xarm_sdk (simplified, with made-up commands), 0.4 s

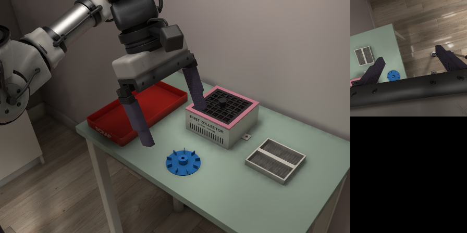R 435 -305 326, 5 -38 -92, -99 -13 0, 110. Base. Camera 170 -662 674, 48 63 -61, 78 -63 -5
arm.set_servo_cartesian([435.3, -304.5, 326.2, -180.0, -22.5, -82.8])
arm.set_gripper_position(850)
base.move(0.0, 0.0, 0.0)

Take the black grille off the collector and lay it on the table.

arm.set_servo_cartesian([466.4, -287.1, 310.2, -179.7, -20.6, -75.0])
base.move(0.1, 0.0, 0.0)
